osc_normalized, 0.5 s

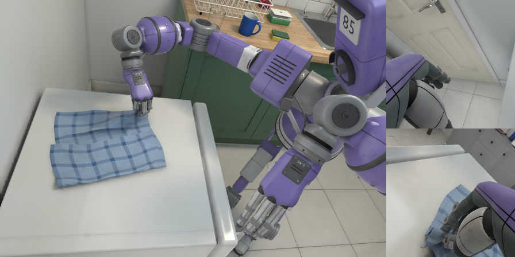R 390 -476 904, 0 2 -100, 36 93 2, 0, tips 16 45 122, 24 55 125, 6 54 124, -10 43 56. L 531 -34 1069, 0 0 -100, -100 0 0, 96, tips 15 12 123, 21 -106 124, 4 -106 125, -13 -107 122. Camera 872 -68 1510, -64 -29 -71, -59 77 23

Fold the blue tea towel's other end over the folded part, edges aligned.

[0.129, 0.274, 0.089, 0.005, -0.014, 0.012, 0.99, 0.000, 0.000, 0.000, 0.003, -0.010, 0.003, 0.001, -0.009, -0.003, 0.000, 0.000, 0.000, 0.000, 0.000, 0.000, 0.000, 0.000, 0.000, -1.00, 0.000, 0.000, 0.000, 0.000, 0.000, 0.000, 0.000, 0.000, 0.000, 0.000, 0.000, 0.000]
